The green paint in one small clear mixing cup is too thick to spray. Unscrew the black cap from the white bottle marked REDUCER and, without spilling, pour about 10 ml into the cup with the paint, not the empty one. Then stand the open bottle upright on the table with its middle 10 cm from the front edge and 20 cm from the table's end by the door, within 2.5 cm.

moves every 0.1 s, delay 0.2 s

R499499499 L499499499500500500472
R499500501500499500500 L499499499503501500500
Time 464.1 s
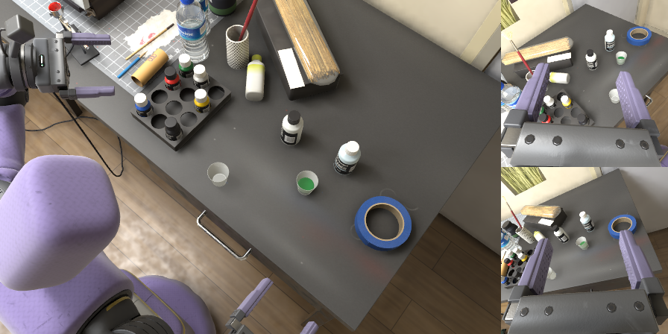C567 R513648266560517578573527438068e484685196 L447640349595523520513530406068e384677360

R500501504500497499500 L499500500508502501500
R502504510500493498500 L499500500513503502500
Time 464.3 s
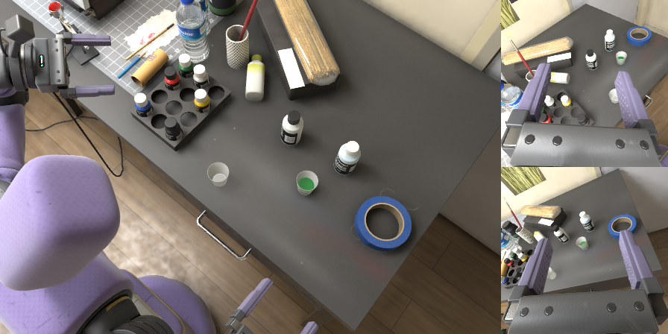C567 R513648266560517578573527438068e484685196 L447639349595523520512531406058e384677360

R503507516500489497500 L499499499518504503500
R504509520500486496500 L499499499521505504500
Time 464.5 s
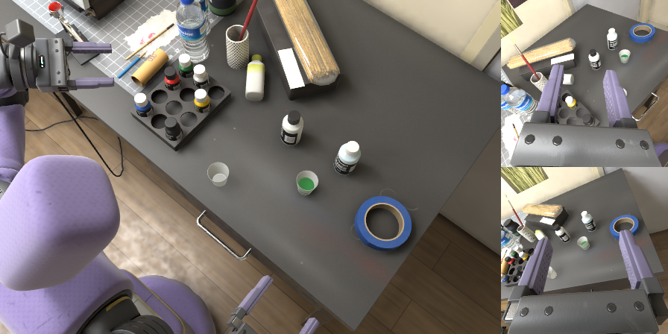C567 R513649268557516580576527440068e484685196 L447640349595522520510538408040e384677360

R504510523500484496500 L498500499522505504500
R504510524500483496500 L499500500522505503500
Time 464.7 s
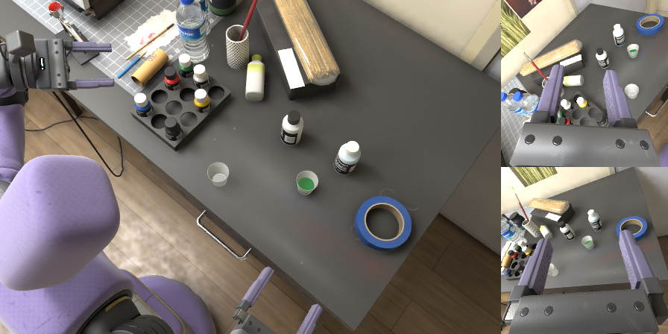C567 R514650272550515585582525448068e484686196 L447640349595523520506552415040e384677360

R504510523500483495500 L499499500521505503500
R505510523500483495500 L499499499521505504500
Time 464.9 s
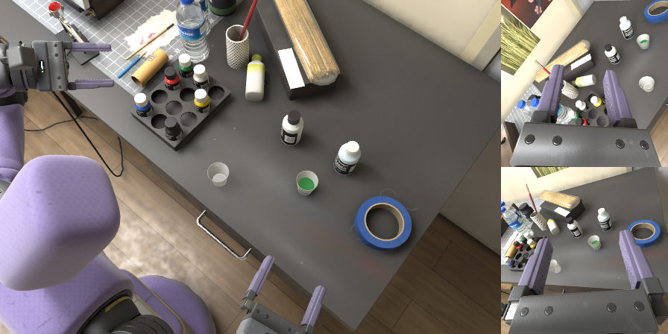C567 R515653279536514592590521462068e487687197 L447640349595522520499569427040e384677360

R504510523500482495500 L498499499522505504500
R504511523500483495500 L499500500522505504500
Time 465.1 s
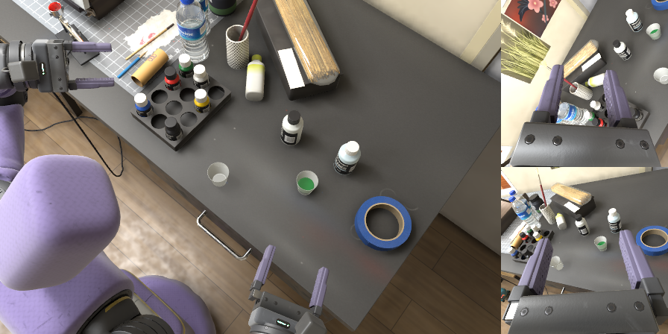C567 R516655283527513595594519471068e488687198 L447640349595522520496577436040e384677360

R504511523500483496500 L499500500521505504500
R505513525499483495500 L499500499521505503500
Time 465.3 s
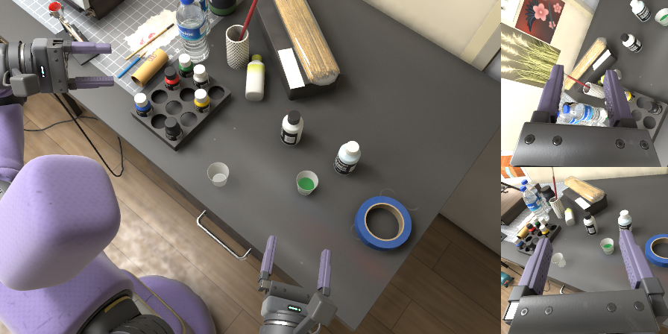C567 R517658288514512598598515484068e491686200 L447639349595523520490586450040e383677360

R505515528499483495500 L498499499522506503500
R504518533500485495500 L498499500522506504500
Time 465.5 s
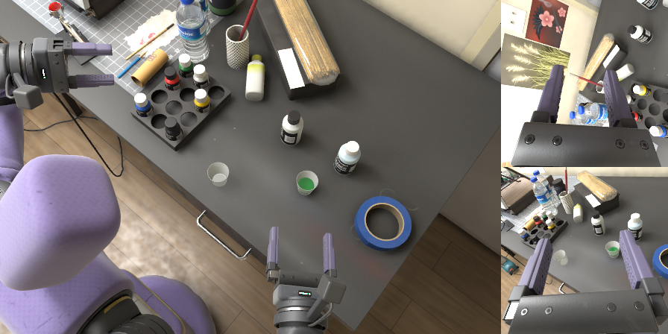C567 R518660294502512599599512497068e495685203 L447640349595523520485593465040e383677360

R504522538500487495500 L499499500521505504500
R504525541499490495500 L499500499521505503500
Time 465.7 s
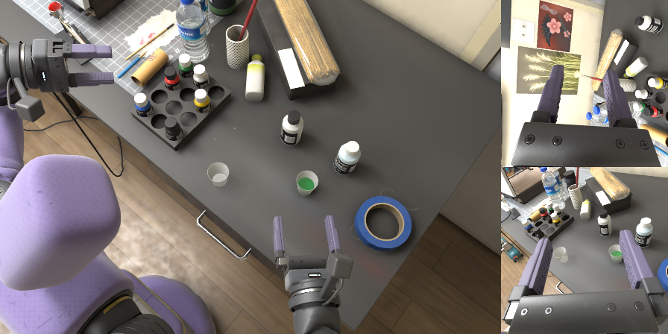C567 R519664301489512599599509510068e501682206 L447640349595522520481597482040e383677360

R503526542500495495500 L498500499522505503500
R501527541500502496500 L498499499522505504500
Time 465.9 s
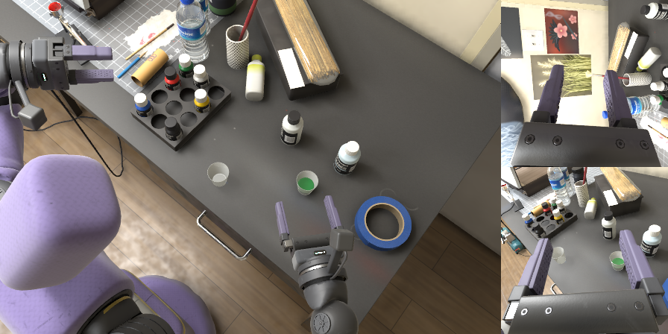C567 R520670310480513597598505519068e506678212 L447640349595523520477597499040e383677360

R500528541500507498500 L498499499521505504500
R499529540500511498500 L499499499521505504500
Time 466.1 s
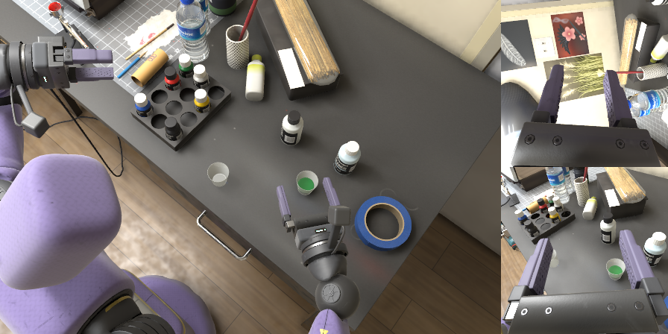C567 R521676319478513597598502521068e511674218 L447640349595522520474595516040e383677360

R498529538499515499500 L499499500521505503500e506503501
R497528535500517500500 L499499499522506503500
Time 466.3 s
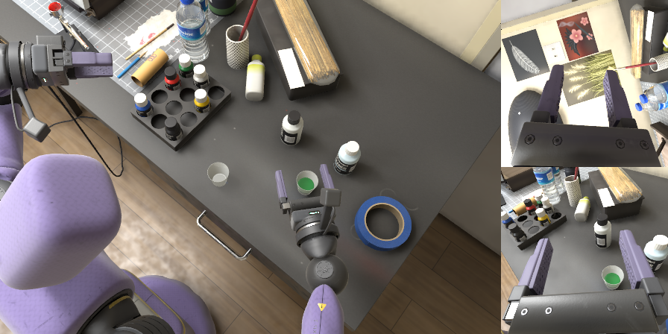C567 R521682328485513598599500515068e514672225 L447640349595523520472590532040e382677360

R497527533501518500500e510523536 L499500499522506504500
R497525531501519500500e507524539 L499500499521505504500
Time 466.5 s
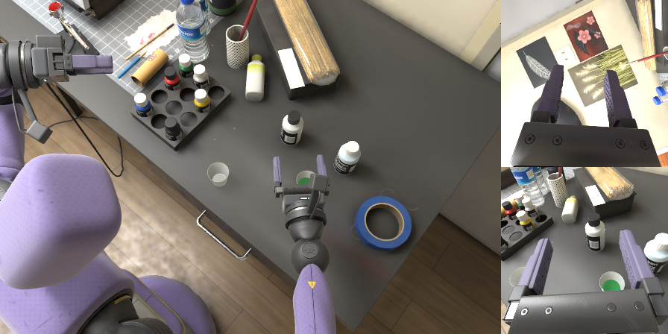C567 R520689337497514599600499504068e517673232 L447640349595522520471583548040e383677360

R496524531501519500500e503524544 L499499499521505504500
R496523530501517500500e499523545 L498499499522505503500
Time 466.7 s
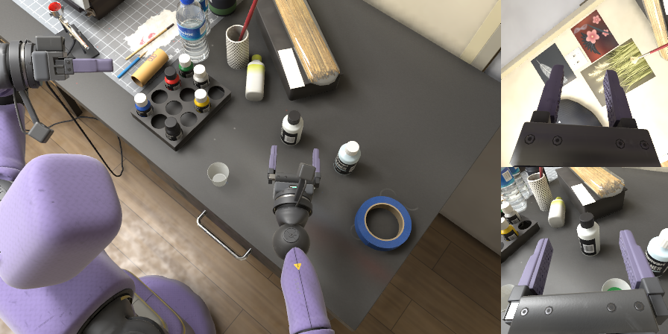C567 R520695344510513599599499490068e519678240 L447640349595523520470573562040e384677360

R497521527501516500500 L499500499522505503500
R497516521501513500500 L499500499519504503500
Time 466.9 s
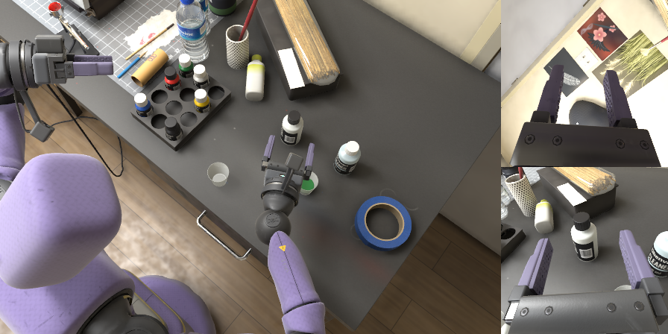C567 R519700351524513596597499476068e519683249 L447639349595523520470560574040e384677360

R498510513501508500500 L499499499514503503500
R498504506501504501500 L499499498508502502500
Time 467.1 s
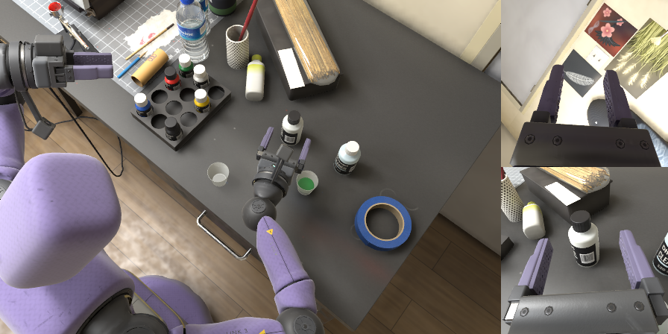C567 R518705357534513593594499466068e518687258 L447640349595522520471547584040e383677360

L500499498503501500500
R500499499
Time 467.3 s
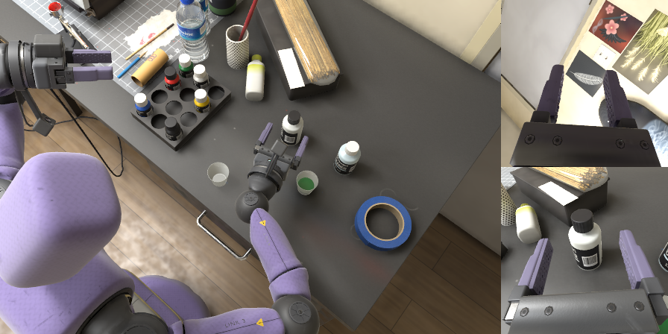C567 R518707360539512591592499461068e517690263 L447640350595523520472538588040e383677360

R500499499500500500500
hold
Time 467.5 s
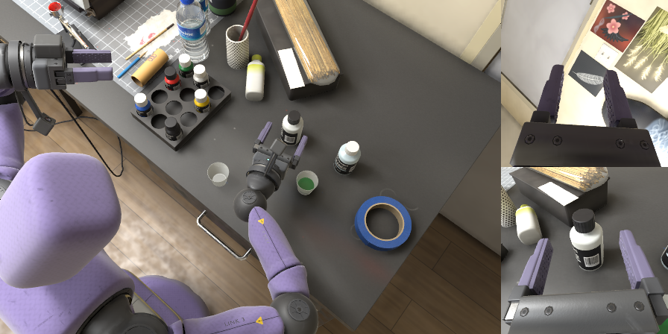C567 R518707360539512591592500461068e516690264 L447640349595522520473537589040e383677360

hold
R499499498
R499498497 L499499497
hold
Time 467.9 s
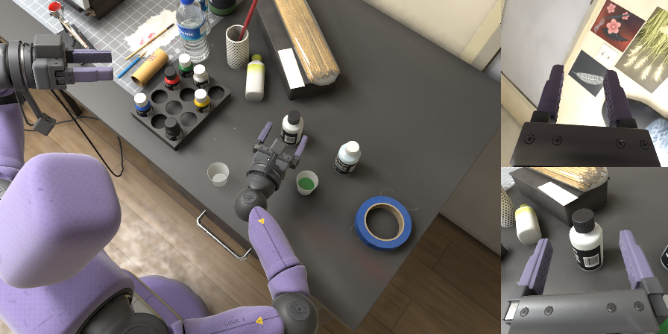C567 R518707360539512591592500461068e516690264 L447640349595522520473537589040e383677360

hold
hold
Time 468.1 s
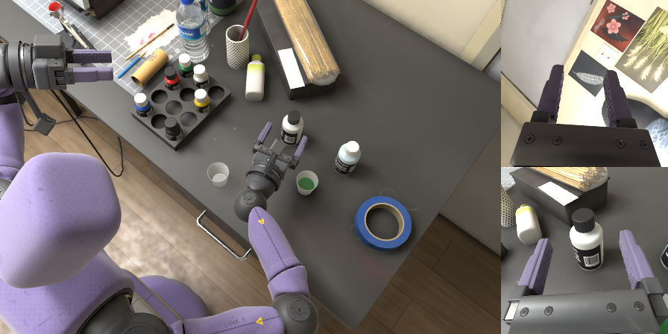C567 R518707360539512591592500461068e516690263 L447640349595522520473537589040e383677360

R500502502 L501501499500501502500
R502504504 L503505499500501504500
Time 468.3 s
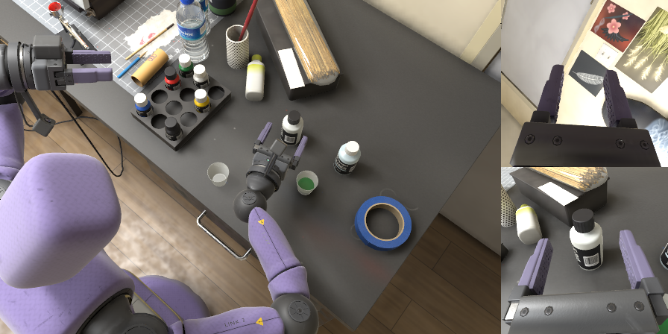C567 R518707359539512591592500461068e516690263 L447640349595522520473537589040e383677360

R504509508 L506512499499501507500
R506513513 L509517499498502509500
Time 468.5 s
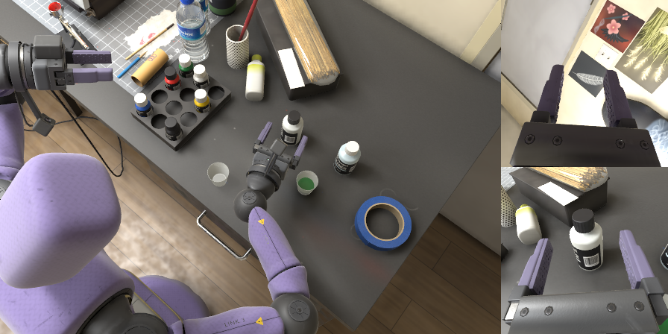C567 R518707360539512591592500461068e516690264 L447640349595523520473537589040e383677360

R507516517 L512521500497503512500
R508517518 L513525501497503514500
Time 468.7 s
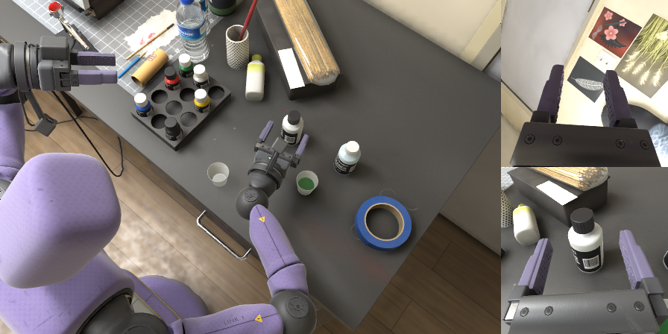C567 R519709362539512591592500461068e515691266 L449642349594528519471536589040e384677360

R508517516 L513526501497503515500
R506514514 L513526500497503515500
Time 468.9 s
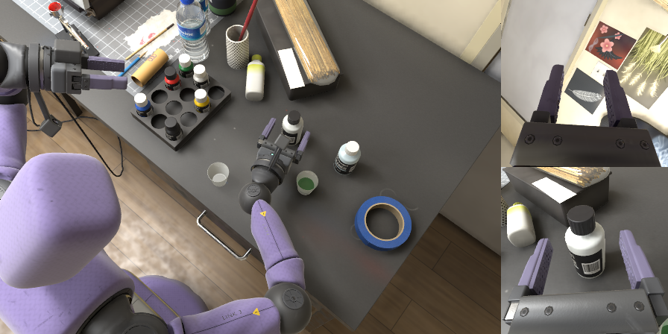C567 R520713366539512591592500461068e514694269 L451647350592537516470536588040e386677360

R504510509 L513525499497503515500
R502506505500500500494 L513525500497503515500
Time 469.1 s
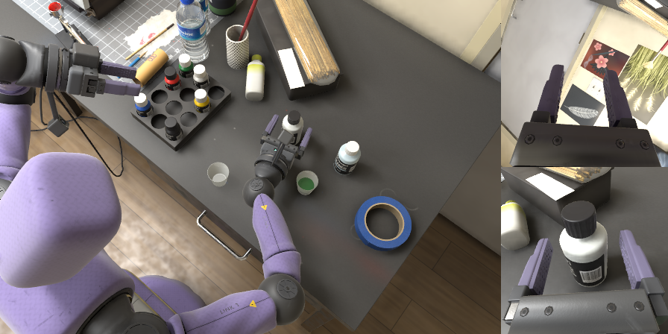C567 R522717370539512591592500461068e511696273 L454653351587548513468535588040e388677361

L513525500497503515500
R500500499 L513526500497503515500
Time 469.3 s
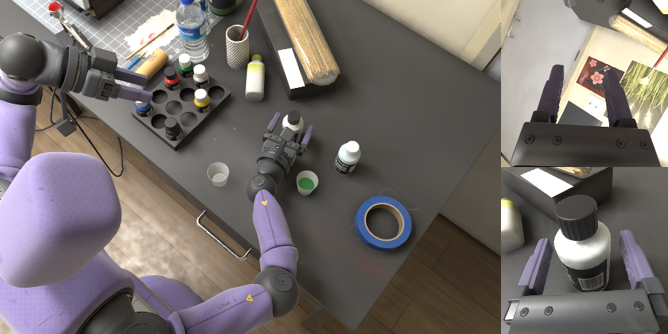C567 R523720373539512591592500461068e509698275 L458659351581558509466534588040e391677361

L512525500497503515500e512499500
R499498499500500500494 L512525500497503515500e513496499
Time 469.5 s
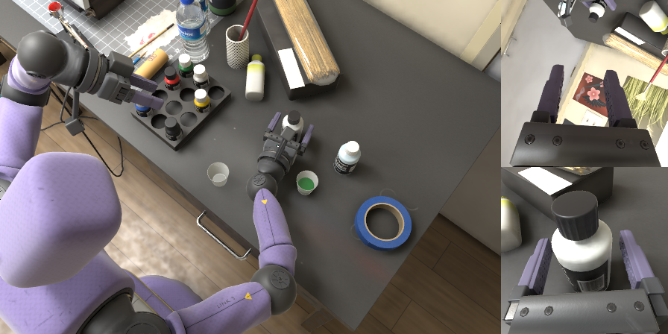C567 R523721374539512591592500461067e509698276 L461665351574567505465532588040e394678361

L512524501497503514500e515498499
R499499498500500500494 L511524500497503514500e513496499
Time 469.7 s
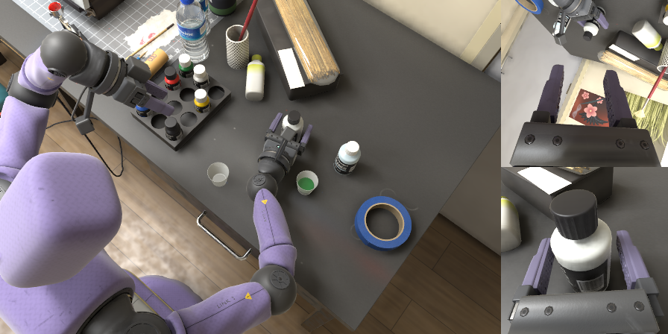C567 R523721374539513591592500461062e509698276 L464671352566575501463531588040e397677361

R500499498 L510521500497502513500
R500498499501500500494 L508517500498502511500
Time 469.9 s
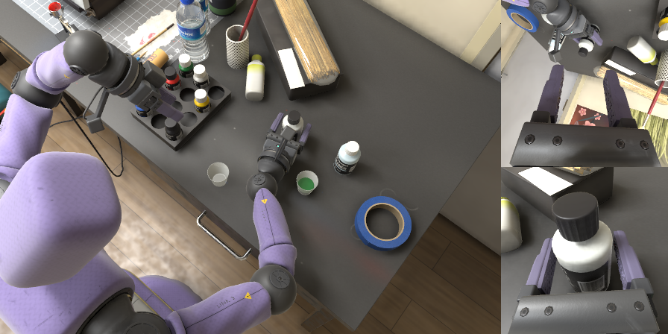C567 R523720374539513591592500461056e509698276 L466677352557582497462529588040e400677361

L505512500499501507500
R499499498500500500494 L503507499499500504500e505498499
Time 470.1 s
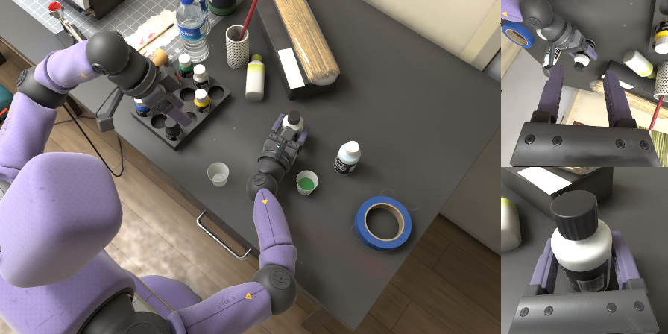C567 R523721374539513591592500461050e509698276 L469682353549587494461528588040e403676361

L501503499
hold
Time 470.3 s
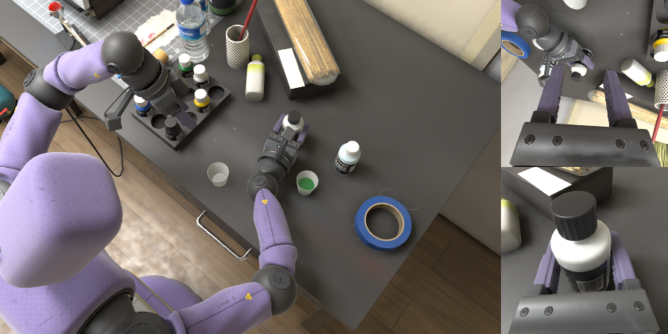C567 R524720374539512591592500461044e509698276 L470685353543590492460526588040e406676361

R499499499
R499499499500500500494
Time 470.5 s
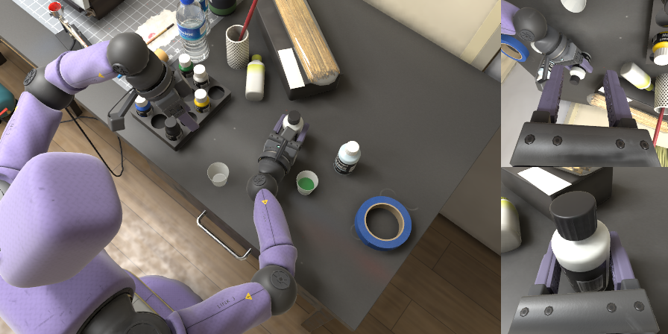C567 R524720374539512591592500461043e509698276 L471686353541591492460526588040e406675361

R499498499
R499495499
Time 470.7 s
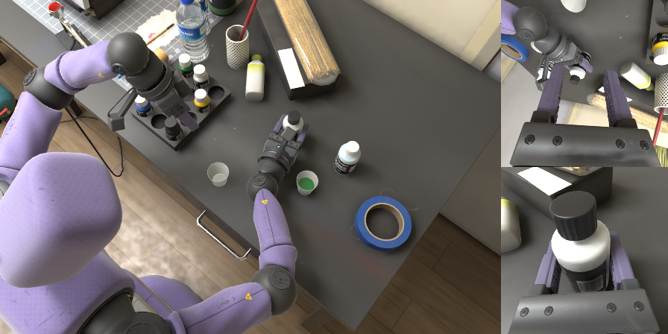C567 R524720374539512591592500461043e509698276 L471686353541591492460526588040e406675361

R499490499
R498482498500500499500
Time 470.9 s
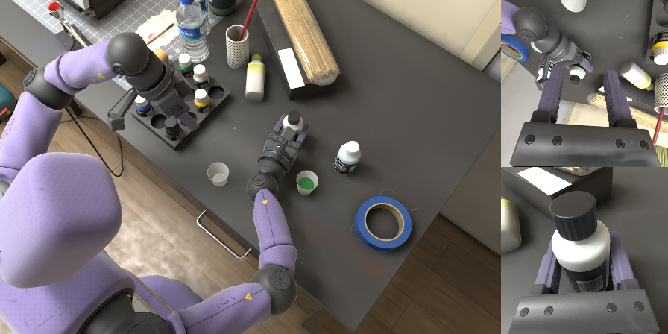C567 R523720374539512591592500461042e509698276 L471686353541591492460526588040e406675361

R497476495500500498500
R491475485499498495500
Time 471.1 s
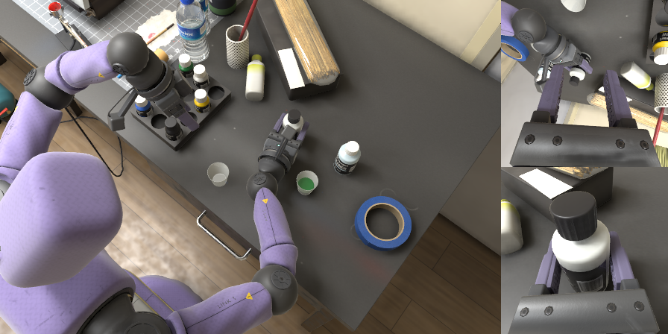C567 R523719374539512591592500461042e509697276 L471686353542591492460526588040e406675361

R484478473497495491500 L500499498
R479484465496494488500 L503499495
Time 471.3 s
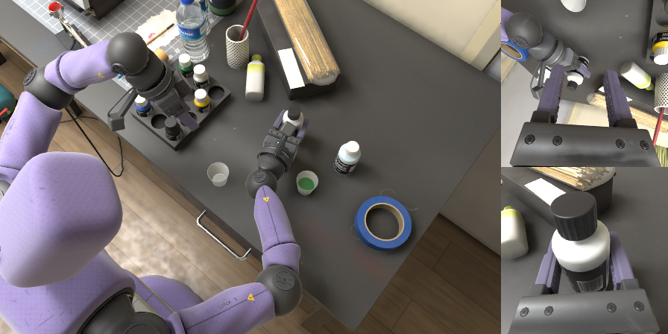C567 R523714373539512591592499461042e511694275 L471686353542591492460526588040e406675361

R476490461495493487500 L508500492
R475493459495493486500 L516500486
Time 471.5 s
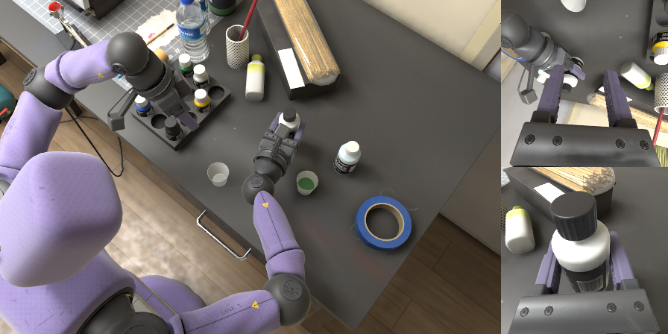C567 R520709367537511592593492464042e514691269 L471686353542591492460527588040e406675361

R475494459495493486500 L523500479
R477494463496493487500 L528500474
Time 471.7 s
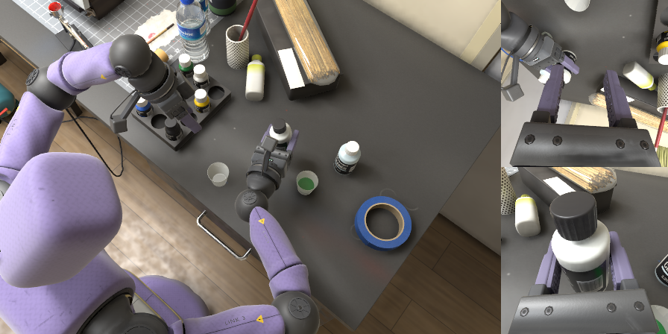C567 R515707359533511594593481469042e517689262 L473686352542591492460526588040e407675361

R480495468496494489500e501491476 L530500472
R485496478497496492500 L528500474
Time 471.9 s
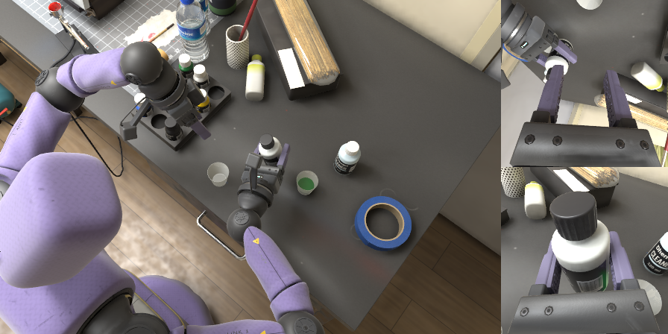C567 R509705347529511595592468476042e519686251 L480686346541591492460526588040e416673358

R490497487498497495500 L524500478
R495499494 L517500484
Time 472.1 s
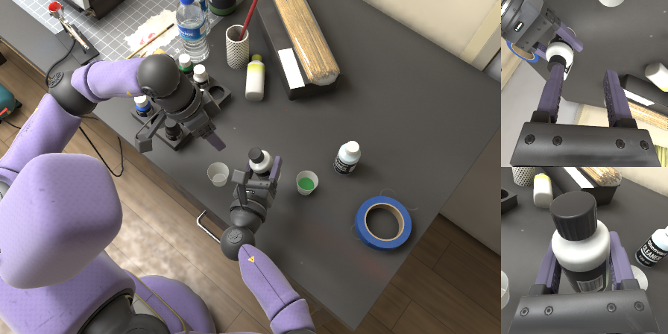C567 R506705342527511596590462479042e519685248 L485686342541591492459526588040e420673357

L510499490
R498499500 L504499495
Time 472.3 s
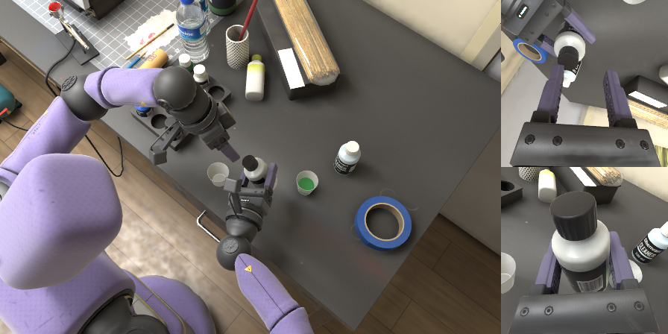C567 R504704339525511596589458482042e519684246 L491686337541591492459526588040e425672354

hold
hold
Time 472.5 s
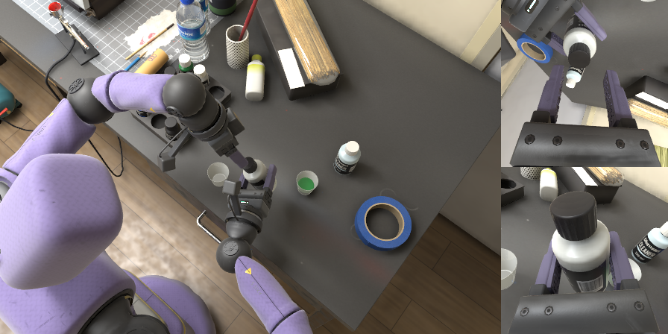C567 R504704338525511596589458482042e519684245 L494686335541591492460526588040e428671353

hold
hold
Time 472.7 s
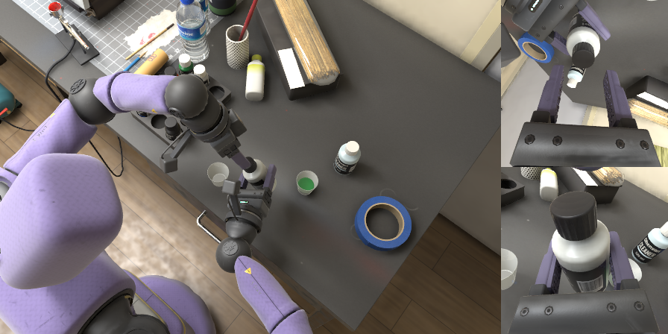C567 R504704338525511596589458482042e519684245 L495686334541591492459526588040e428671352

hold
R498500500 L497499501
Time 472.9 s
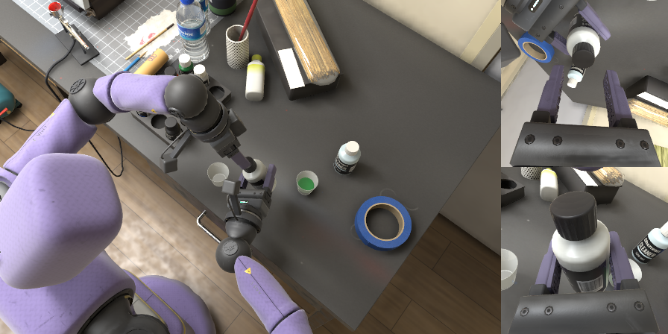C567 R504704338525511596589458482042e519684245 L495686334541591492460526588040e428671352

hold
hold
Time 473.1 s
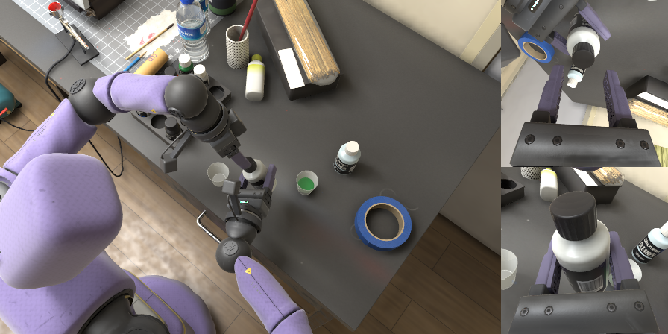C567 R504704338525511596589458482042e519684245 L495686334541591492460526588040e428671352

R499499500
hold
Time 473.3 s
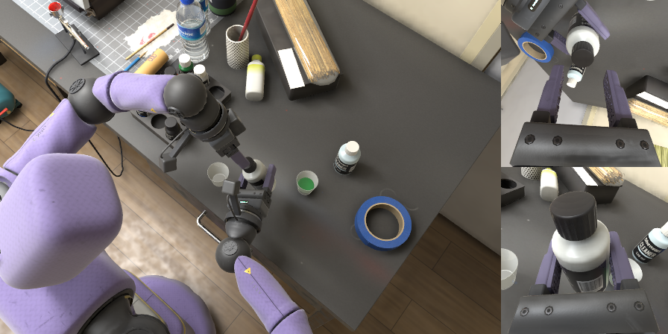C567 R504704338525511596589458482042e519684246 L494686335541591492460526588040e428671353

L498500499
L499502499
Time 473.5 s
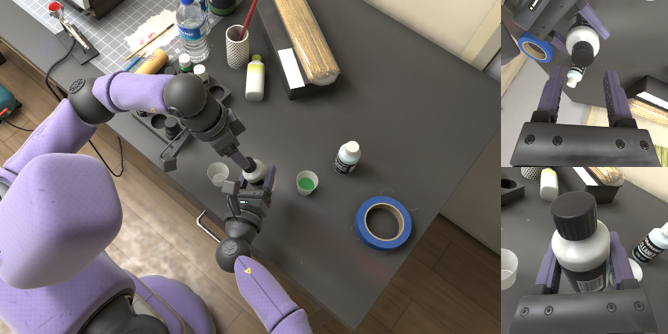C567 R504704338525511596589458482042e519684246 L494686335541591492460526588040e428671353

L501504499
L503508499
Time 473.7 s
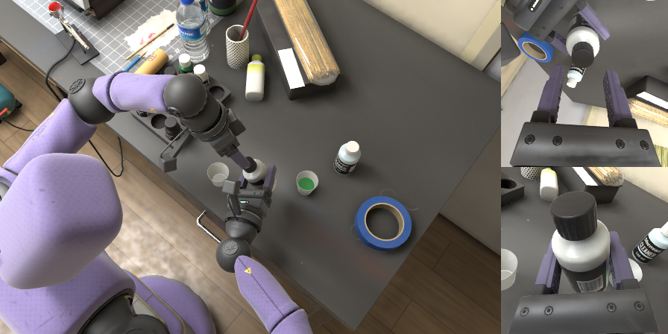C567 R504704338525511596589458482042e519684246 L494686335541591492460526588040e428671353

L504512498
L505514497
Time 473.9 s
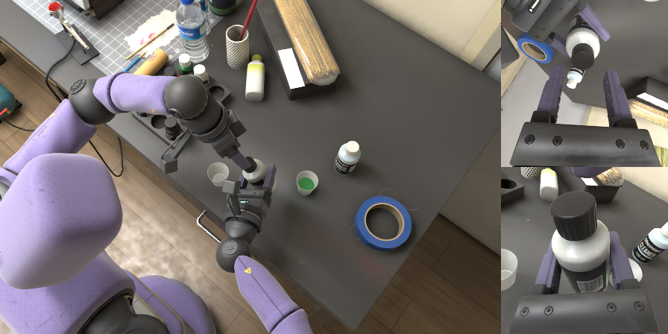C567 R504704338525511596589458482042e519684246 L495687335541591492460526588040e428672352

L505513498501500500500
L503510499
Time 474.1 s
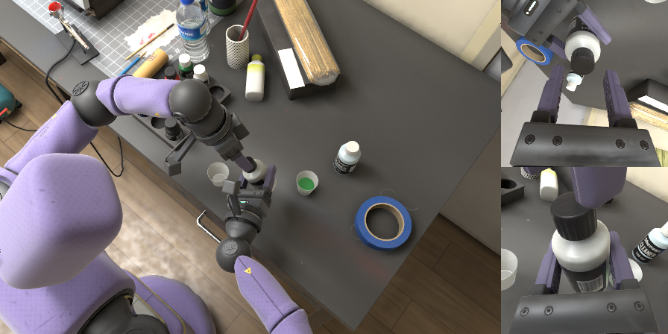C567 R504704338525511596589458482042e519684246 L496690334541591492459526588040e429673352

L501505499
hold
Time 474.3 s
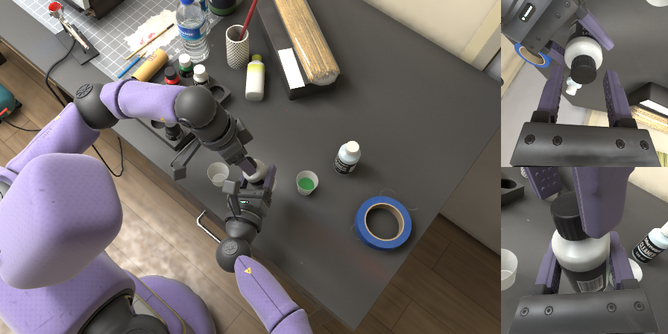C567 R504704338525511596589458482042e519684246 L498693334541591492459526588040e430674352

L498500499
L498500499500500500460
